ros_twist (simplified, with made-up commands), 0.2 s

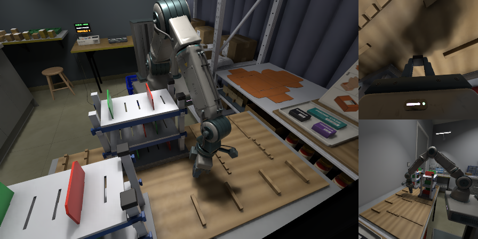R 580 -64 877, -11 -17 -98, 85 -52 -1, 26. Base. Camera 881 -273 1420, -70 33 -63, 44 90 -1

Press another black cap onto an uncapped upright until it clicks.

twist: {linear: {x: -0.057, y: -0.116, z: 0.202}, angular: {x: 0.12, y: 0.02, z: 0.17}}
gripper: {position: 0.001}
cmd_vel: {linear: {x: 0.000, y: 0.000}, angular: {z: 0.00}}
